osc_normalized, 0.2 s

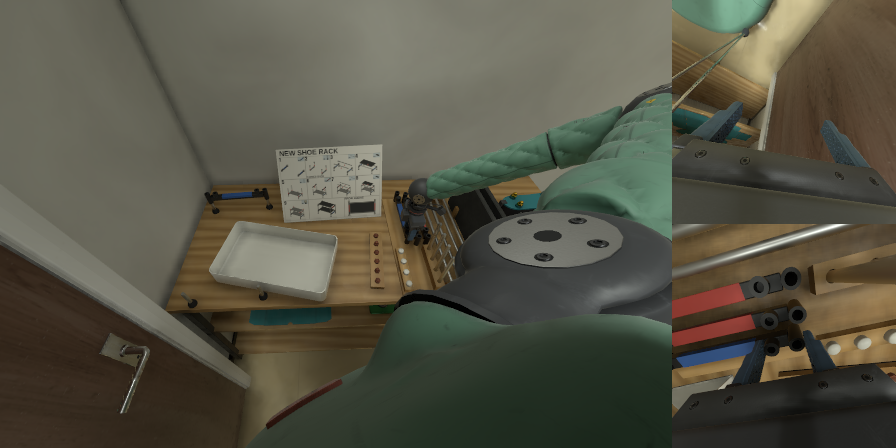R 432 -661 861, 0 0 -100, -81 58 0, 52. L 155 298 697, 49 -6 -87, 21 98 5, 110. Base. Head -38 50. Camera 112 -52 1652, 51 -40 -77, -62 -79 0

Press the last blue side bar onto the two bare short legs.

[0.015, 0.019, -0.007, 0.000, 0.000, 0.000, 0.27, 0.000, 0.000, 0.000, 0.000, 0.000, 0.000, -1.00, 0.000, 0.000, 0.000, 0.000, 0.000]
